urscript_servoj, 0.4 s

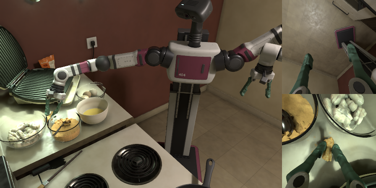R joints 10 80 34 -84 59 -52, 395 -706 95, 51 -20 -84, -15 -98 15, 18. L joints 6 130 126 -53 72 -150, 271 287 234, 0 0 -100, 0 -100 0, 100. Torso joints 735. Camera 1183 -135 775, -83 -11 -54, -14 99 1
servoj([0.1718, 1.3999, 0.5921, -1.4725, 1.0344, -0.9011]) # right
rq_move(209) # right
servoj([0.0965, 2.2746, 2.1968, -0.9203, 1.2626, -2.6261]) # left
rq_move(0) # left
set_torso([0.735])

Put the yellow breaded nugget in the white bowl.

servoj([0.1611, 1.4113, 0.6043, -1.4689, 1.0428, -0.8948]) # right
rq_move(212) # right
servoj([0.0971, 2.2727, 2.1971, -0.9217, 1.2638, -2.6253]) # left
